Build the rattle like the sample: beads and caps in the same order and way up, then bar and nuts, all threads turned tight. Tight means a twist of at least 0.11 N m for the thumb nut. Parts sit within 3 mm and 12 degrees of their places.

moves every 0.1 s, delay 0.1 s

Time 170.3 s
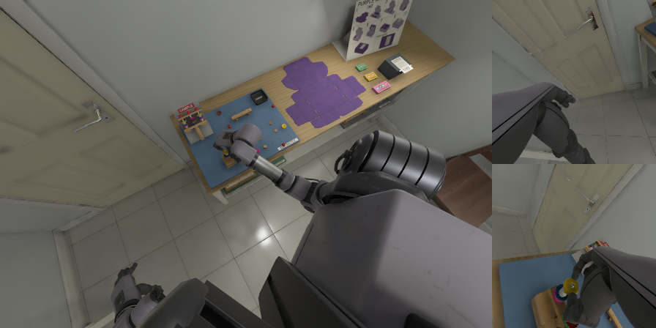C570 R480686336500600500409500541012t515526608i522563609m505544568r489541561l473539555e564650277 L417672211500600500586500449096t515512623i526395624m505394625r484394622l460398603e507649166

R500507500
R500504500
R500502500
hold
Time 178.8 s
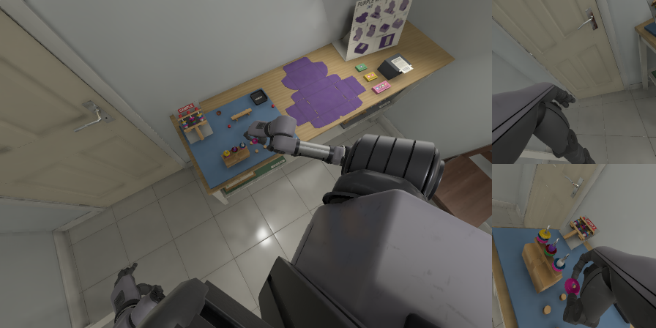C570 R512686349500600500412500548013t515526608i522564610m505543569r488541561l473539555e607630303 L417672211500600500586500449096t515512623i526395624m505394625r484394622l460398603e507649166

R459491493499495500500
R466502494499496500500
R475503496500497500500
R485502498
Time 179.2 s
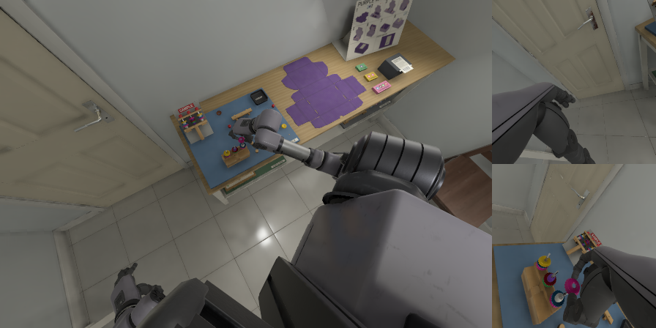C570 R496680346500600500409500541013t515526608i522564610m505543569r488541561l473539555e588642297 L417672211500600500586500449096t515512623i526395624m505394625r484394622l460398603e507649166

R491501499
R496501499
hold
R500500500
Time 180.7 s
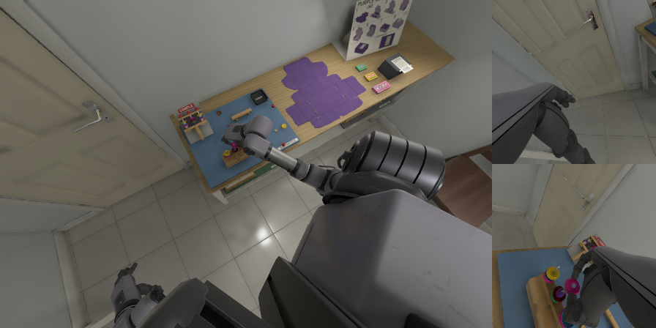C570 R489683341500600500409500540013t515526608i522564610m505543569r488541561l473539555e577647287 L417672211500600500586500449096t515512623i526395624m505394625r484394622l460398603e507649166

R500508499
R500508499
R500509500
R500509500
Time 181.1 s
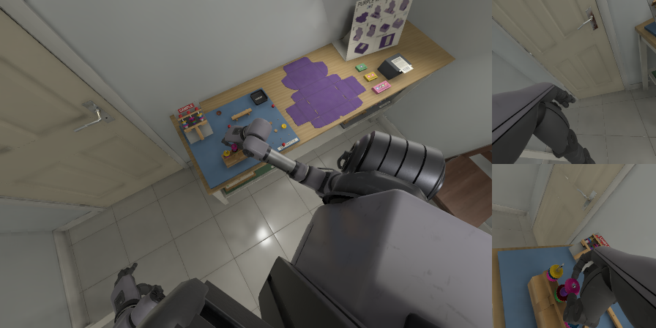C570 R489686341500600500409500540013t515526608i522564610m505543569r488541561l473539555e577648286 L417672211500600500586500449096t515512623i526395624m505394625r484394622l460398603e507649166

R500509500
R500507500
R500504500
R500502500
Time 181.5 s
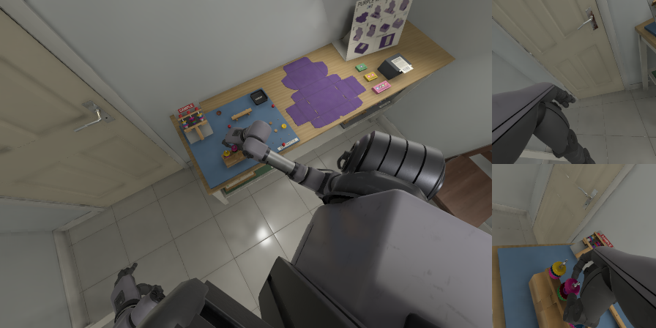C570 R489689341500600500409500540013t515526608i522564610m505543569r488541561l473539555e577648285 L417672211500600500586500449096t515512623i526395624m505394625r484394622l460398603e507649166

hold
hold
hold
R500503500
R500506500
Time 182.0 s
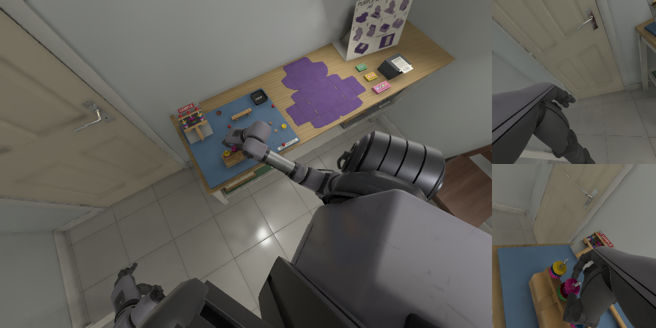C570 R489690341500600500409500540013t515526608i522564610m505543569r488541561l473539555e577648285 L417672211500600500586500449096t515512623i526395624m505394625r484394622l460398603e507649166

hold
hold
hold
Rt501501500i500498499
Rt501500500i500499500
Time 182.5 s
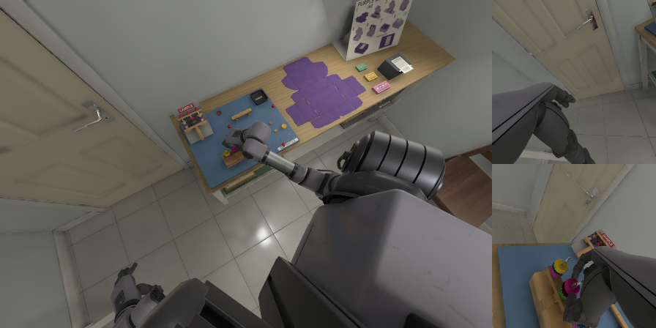C570 R489691341500600500409500540013t515526608i522564610m505543569r488541561l473539555e577648284 L417672211500600500586500449096t515512623i526395624m505394625r484394622l460398603e507649166

Rt500499500i500501500
Ri500501500
Rt499499500i500501500
Rt500498500i500501500
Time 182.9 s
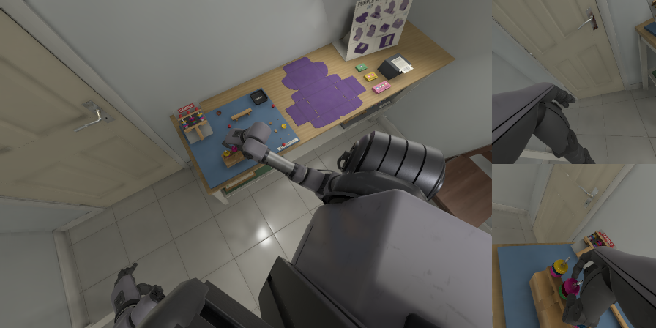C570 R489691341500600500409500540015t515524609i523566610m505543569r488541561l473539555e577648284 L417672211500600500586500449096t515512623i526395624m505394625r484394622l460398603e507649166

Rt500494500i501505500
Rt500494500i501508500m500500503r500499502l500499502
Rt500497500m500500504r500499504l500499503
Rm500500504r500499504l500499503
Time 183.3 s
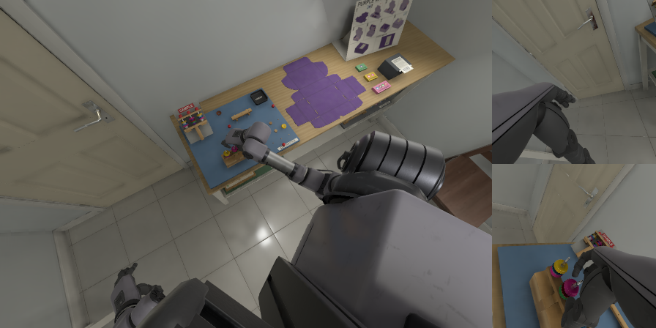C570 R489691341500600500409500540025t515518609i523573610m505543571r489540563l473538557e577648284 L417672211500600500586500449096t515512623i526395624m505394625r484394622l460398603e507649166

Rm500500503r500500503l500500502
hold
Rl500500501
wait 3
R500498500
R500496500
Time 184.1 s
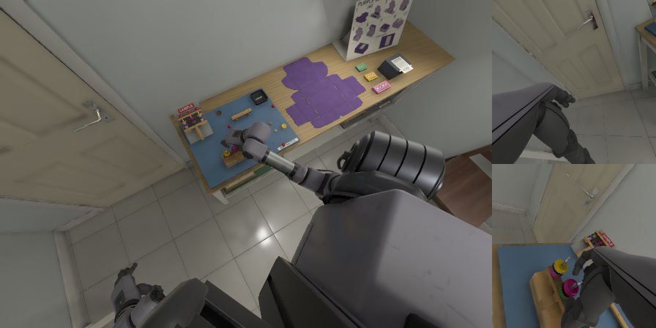C570 R489691341500600500409500540025t515519609i523574610m505543574r489540566l473538559e577648284 L417672211500600500586500449096t515512623i526395624m505394625r484394622l460398603e507649166

R501492501
R501488501
R508484505500501500500
R518481512500502500500
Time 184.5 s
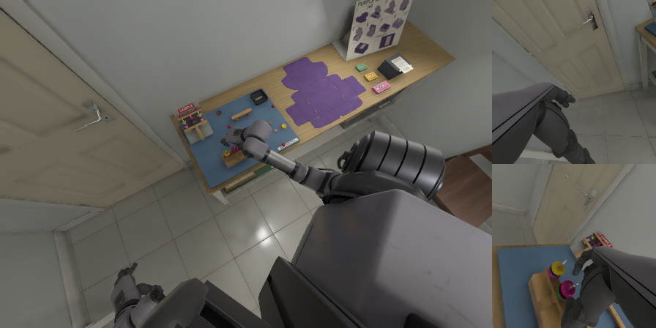C570 R490688341500600500409500540025t515519609i523574610m505543574r489540566l473538559e577648285 L417672211500600500586500449096t515512623i526395624m505394625r484394622l460398603e507649166

R530484520500508500500
R539492526500515500500
R542502528500520500500
R544508529500522500500
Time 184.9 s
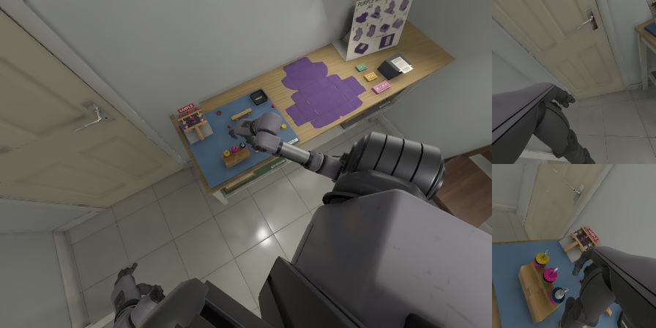C570 R503682350500600500416500554025t515519609i523574610m505543574r489540566l473538559e598637300 L417672211500600500586500449096t515512623i526395624m505394625r484394622l460398603e507649166

R544513529500523500500
R543515528500523500500
R542517528500523500500
R541519527500522500500
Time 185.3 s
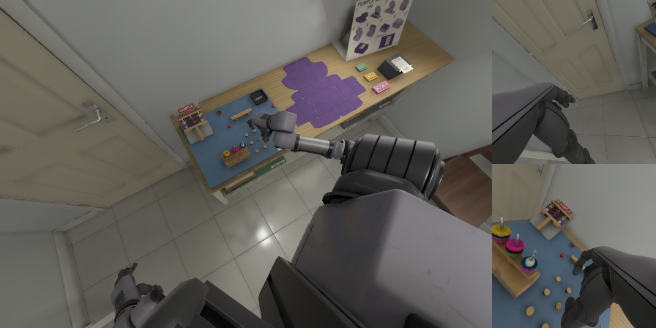C570 R520687361500600500436500577025t515519609i523574610m505543574r489540566l473538559e609626307 L417672211500600500586500449096t515512623i526395624m505394625r484394622l460398603e507649166

R540520527500522500500
R541522527501523499500
R539523526501523499500
R539526525500523500500
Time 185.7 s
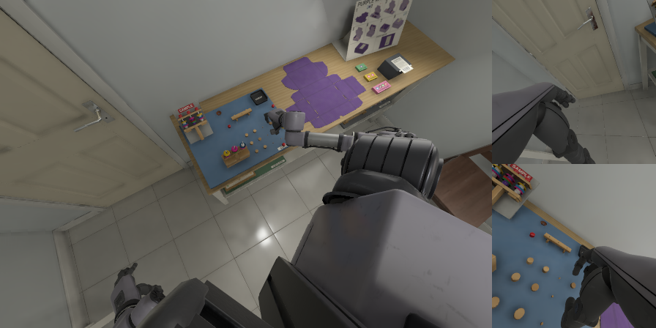C570 R537695373500600500464500593025t515519609i523574610m505543574r489540566l473538559e614620311 L417672211500600500586500449096t515512623i526395624m505394625r484394622l460398603e507649166

R536526524500521500500
R532524522501519500500
R525520517501514500500
R518515511500507499500
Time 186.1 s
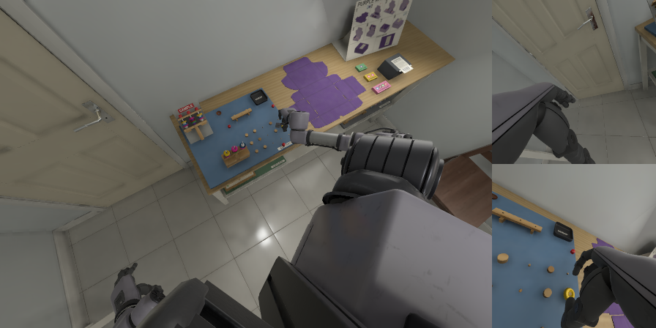C570 R553706384500600500495500600025t515519609i523574610m505543574r489540566l473538559e611622311 L417672211500600500586500449096t515512623i526395624m505394625r484394622l460398603e507649166

R511509507500502499500
R506505504
R503503502
hold
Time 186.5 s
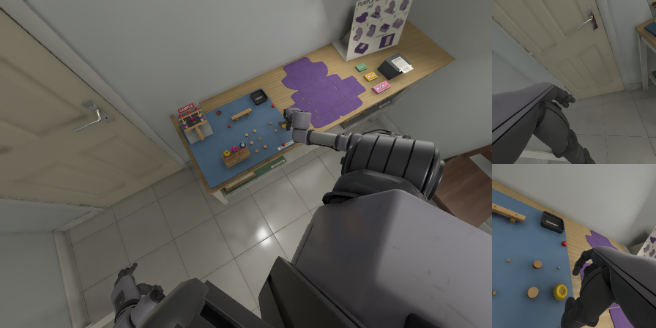C570 R559711388500600500501500600025t515519609i523574610m505543574r489540566l473538559e610624311 L417672211500600500586500449096t515512623i526395624m505394625r484394622l460398603e507649166

hold
R500500500
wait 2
R498507500
R497514500
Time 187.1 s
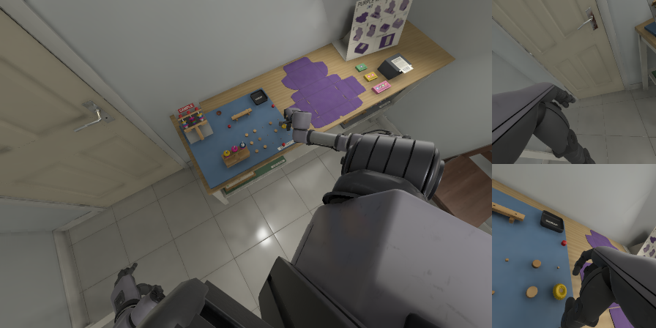C570 R559711388500600500501500600025t515519609i523574610m505543574r489540566l473538559e609624311 L417672211500600500586500449096t515512623i526395624m505394625r484394622l460398603e507649166

R496517499
R497516500
R499514500
R500511500
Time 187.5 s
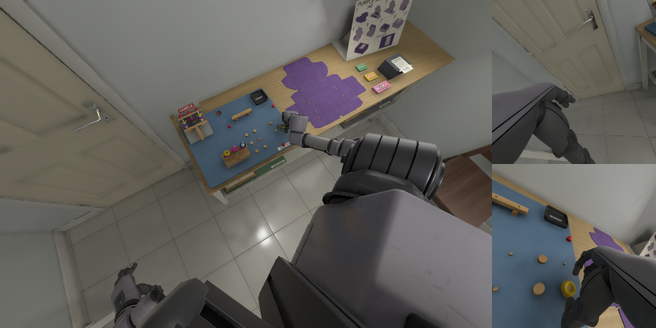C570 R558718388500600500501500600025t515519609i523574610m505543574r489540566l473538559e604630308 L417672211500600500586500449096t515512623i526395624m505394625r484394622l460398603e507649166

R500507500
R500504500
hold
hold
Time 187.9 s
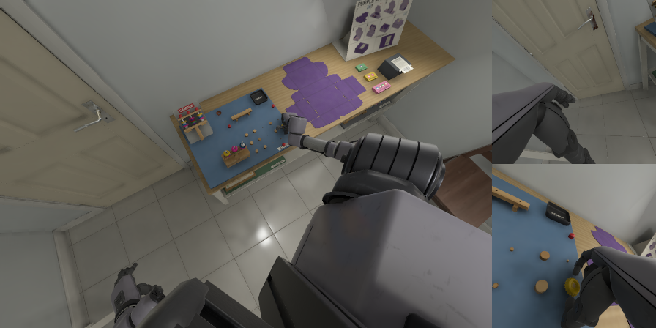C570 R558721388500600500501500600025t515519609i523574610m505543574r489540566l473538559e601632307 L417672211500600500586500449096t515512623i526395624m505394625r484394622l460398603e507649166

hold
Rt500504500i499496500
Rt500506500i499494500
Rt500505500
Ri499494500
Ri499494500
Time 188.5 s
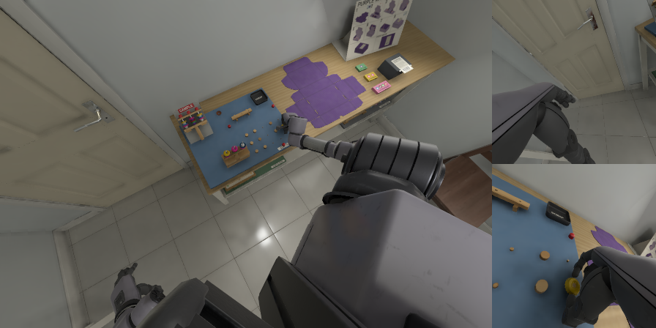C570 R558721388500600500501500600017t515524609i523568610m505543574r489540566l473538559e601632307 L417672211500600500586500449096t515512623i526395624m505394625r484394622l460398603e507649166

Rt500501500i499494500
Rt500498500i500499499
Rt501500499i500498498m500500498r500500499l500500499
R500499500i500499498m500500497r500500497l500500498
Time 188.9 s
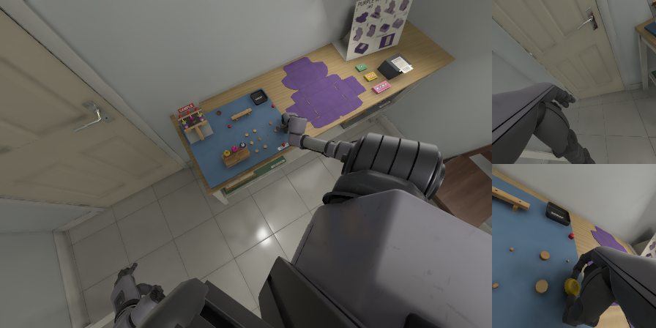C570 R558721388500600500501500600016t515523609i522564610m505543574r489540566l473538559e601632307 L417672211500600500586500449096t515512623i526395624m505394625r484394622l460398603e507649166

R500497500t501504499i500497499m500500497l500500497
R500493500t500504499m500500497r500500497
R500488500m500500497r500501498l500501498
R495483497r500501498
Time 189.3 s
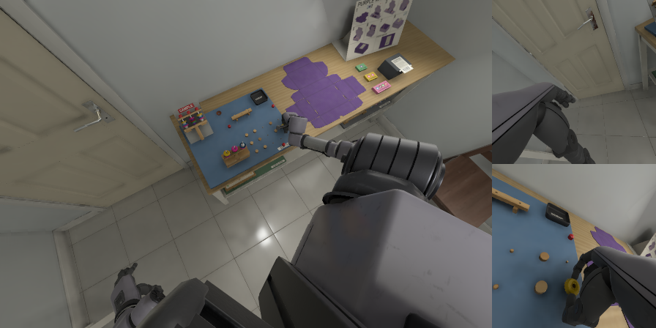C570 R558719388500600500501500600014t516525608i522564610m505543570r489540562l473538556e604630308 L417672211500600500586500449096t515512623i526395624m505394625r484394622l460398603e507649166

R486477491500498500500i500497499l500501499
R476474485500491500500t500501500
R468472480500482500500
R464474477500476500500
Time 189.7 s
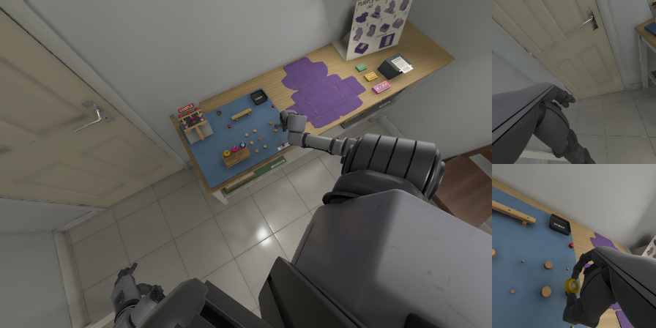C570 R552710384500600500495500600013t516526608i522564610m505543568r488541561l473539555e608627308 L417672211500600500586500449096t515512623i526395624m505394625r484394622l460398603e507649166

R462475476499474500500
R462476476499474500500
R461477476499474501500
R460478475500474501500
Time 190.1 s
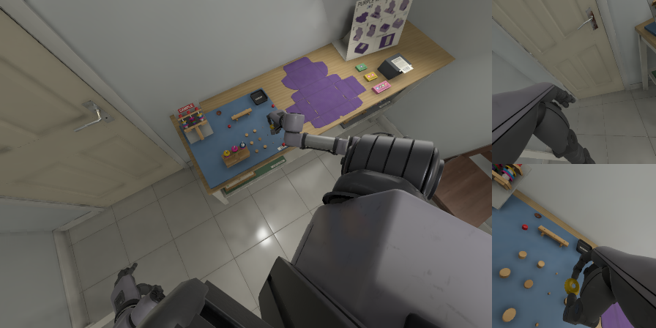C570 R534698373501600500455500589013t515525609i522564610m505543568r488541561l473539555e611624309 L417672211500600500586500449096t515512623i526395624m505394625r484394622l460398603e507649166

R460479475500474500500
R461480475499474500500
R459479475499473501500
R461480477499475500500
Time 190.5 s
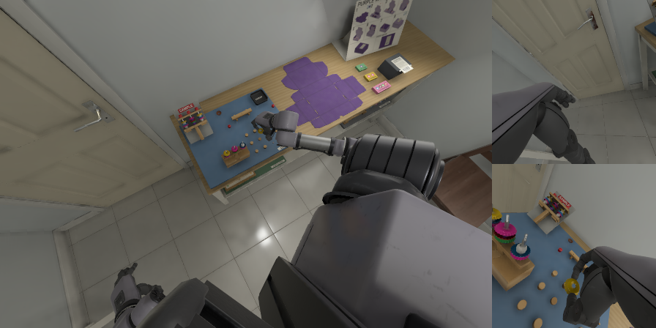C570 R519690363500600500428500569013t515525609i522564610m505543568r488541561l473539555e608627308 L417672211500600500586500449096t515512623i526395624m505394625r484394622l460398603e507649166

R465483479499478500500
R472486483500483500500
R482491488500492500500
R489495492
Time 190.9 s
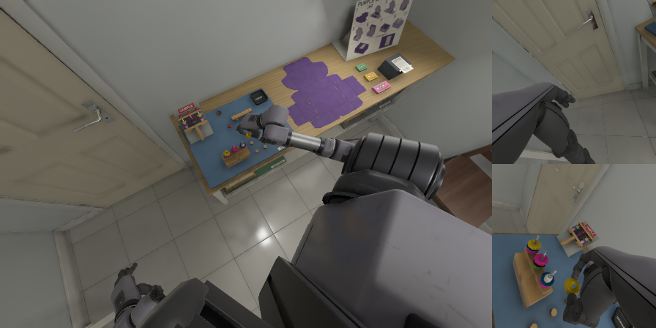C570 R504682354500600501410500543013t515525609i522564610m505543568r488541561l473539555e599633307 L417672211500600500586500449096t515512623i526395624m505394625r484394622l460398603e507649166

R493497496499499501500
R496498499
R499499500500500500500
hold
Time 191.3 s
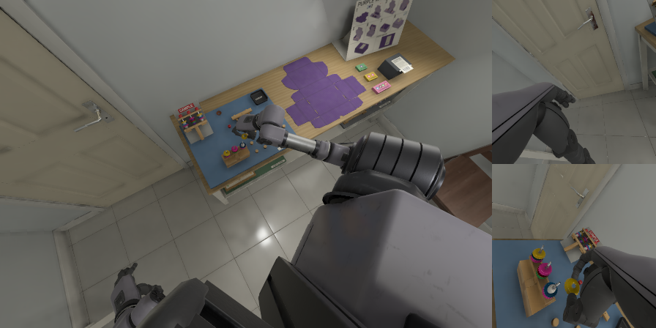C570 R501681352500600500409500540013t515525609i522564610m505543568r488541561l473539555e596636305 L417672211500600500586500449096t515512623i526395624m505394625r484394622l460398603e507649166

hold
hold
hold
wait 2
R498501495
